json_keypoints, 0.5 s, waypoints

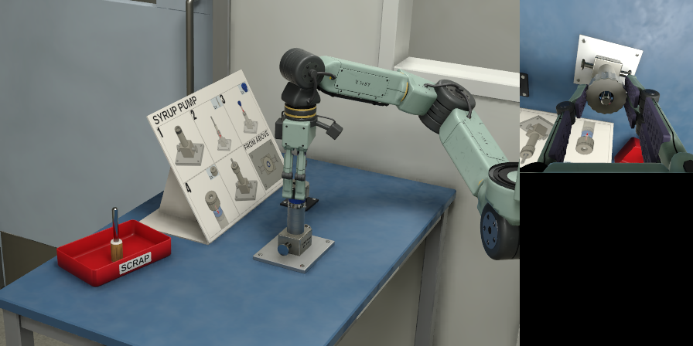R 670 10 155, 0 0 -100, -23 97 0, 48. Camera -19 1483 852, 43 -82 -38, -88 -47 2
{"arm": {"points": [670.3, 10.2, 275.2, 678.0, -22.9, 155.2, 662.6, 43.1, 155.2]}}

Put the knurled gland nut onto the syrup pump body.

{"arm": {"points": [670.4, 9.7, 258.7, 677.0, -18.9, 138.7, 663.8, 38.5, 138.7]}}
